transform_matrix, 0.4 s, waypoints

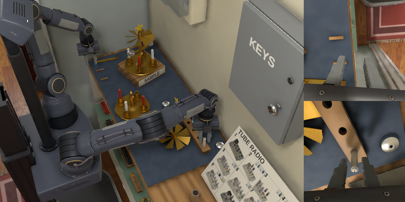R 612 -271 78, -7 -16 -98, 94 -35 -1, 26. L 295 381 136, 0 -1 -100, -99 17 0, 32. Base. Camera 34 -1103 1386, 26 64 -73, 92 -40 -3
right matrix: 0.342 0.937 -0.066 0.612 0.923 -0.349 -0.164 -0.271 -0.177 -0.005 -0.984 0.078; gripper: 0.026
left matrix: -0.168 -0.986 -0.002 0.295 -0.986 0.168 -0.005 0.381 0.006 0.001 -1.000 0.136; gripper: 0.032
base: 0.000 0.000 0.000

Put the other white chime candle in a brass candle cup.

right matrix: 0.342 0.937 -0.065 0.611 0.925 -0.348 -0.153 -0.270 -0.167 -0.008 -0.986 0.076
left matrix: -0.171 -0.985 -0.002 0.294 -0.985 0.171 -0.002 0.381 0.002 0.002 -1.000 0.137
base: 0.001 0.000 -0.001
